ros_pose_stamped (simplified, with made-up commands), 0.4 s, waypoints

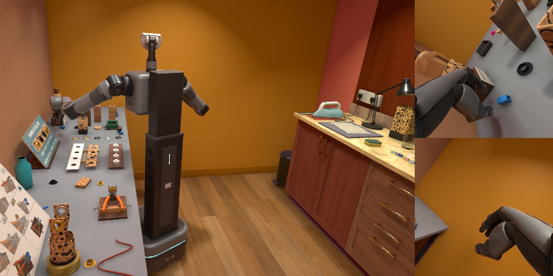R 528 -396 309, 57 -9 -82, 80 -14 58, 26, tips 16 25 124, 25 68 124, 6 68 124, -13 40 66. L 698 346 56, 25 14 -96, -80 59 -12, 15, tips 17 -24 124, 25 -68 125, 6 -44 75, -13 -40 67. Base. Camera -1558 1075 809, 66 -66 -34, -68 -73 9
right_pose: {position: {x: 0.5278, y: -0.3959, z: 0.3092}, orientation: {x: 0.730, y: 0.613, z: 0.199, w: 0.227}}
right_gripper: {position: 0.0261}
right_thumb: {thumb_x: 0.0165, thumb_y: 0.0254, thumb_z: 0.1236}
right_index: {index_x: 0.0255, index_y: 0.0682, index_z: 0.1245}
right_middle: {middle_x: 0.0056, middle_y: 0.0678, middle_z: 0.1242}
right_ring: {ring_x: -0.0131, ring_y: 0.0405, ring_z: 0.0663}
left_pose: {position: {x: 0.6982, y: 0.3456, z: 0.0557}, orientation: {x: -0.455, y: 0.879, z: 0.005, w: 0.142}}
left_gripper: {position: 0.0153}
left_thumb: {thumb_x: 0.0168, thumb_y: -0.0242, thumb_z: 0.1236}
left_index: {index_x: 0.0255, index_y: -0.0685, index_z: 0.1246}
left_middle: {middle_x: 0.0056, middle_y: -0.0437, middle_z: 0.0749}
left_ring: {ring_x: -0.0131, ring_y: -0.0401, ring_z: 0.0668}
base: {forward: 0.0000, left: 0.0000, turn_left: 0.000}

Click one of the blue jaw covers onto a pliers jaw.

right_pose: {position: {x: 0.5277, y: -0.3959, z: 0.3093}, orientation: {x: 0.730, y: 0.613, z: 0.199, w: 0.227}}
right_gripper: {position: 0.0257}
right_thumb: {thumb_x: 0.0165, thumb_y: 0.0255, thumb_z: 0.1236}
right_index: {index_x: 0.0256, index_y: 0.0676, index_z: 0.1245}
right_ring: {ring_x: -0.0133, ring_y: 0.0403, ring_z: 0.0657}
left_pose: {position: {x: 0.6913, y: 0.3355, z: 0.0322}, orientation: {x: -0.458, y: 0.877, z: 0.005, w: 0.143}}
left_gripper: {position: 0.0151}
left_thumb: {thumb_x: 0.0168, thumb_y: -0.0245, thumb_z: 0.1236}
left_index: {index_x: 0.0253, index_y: -0.0681, index_z: 0.1248}
left_middle: {middle_x: 0.0056, middle_y: -0.0443, middle_z: 0.0749}
left_ring: {ring_x: -0.0131, ring_y: -0.0398, ring_z: 0.0671}
